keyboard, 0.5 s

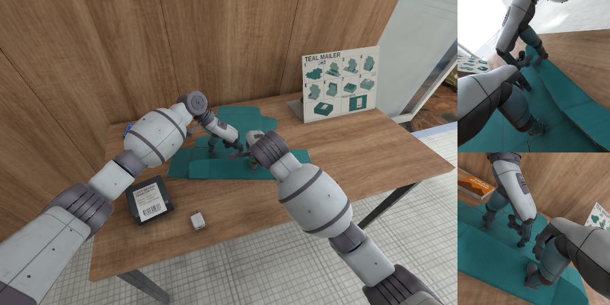R 90 604 535, 0 98 17, 2 -17 98, 5, tips 24 22 134, 29 40 104, 8 55 92. L -9 630 574, 2 100 2, -100 2 8, 60, tips 20 -4 153, 19 -115 154, 8 -55 91. Base. Head 2 48. Camera 1450, 0 74 68, 100 0 0

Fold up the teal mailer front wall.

R> a1 r19 s44 i6 x2 L> r3 w1 l1 x1
